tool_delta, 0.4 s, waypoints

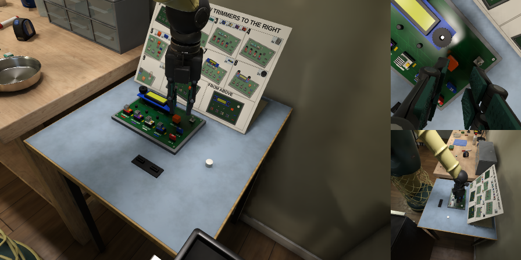R -2 401 509, -1 100 1, 100 1 -7, 29. Base. Camera 494, 6 70 72, 100 -9 0

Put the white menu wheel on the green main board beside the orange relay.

R405571513500499451500 B500500500
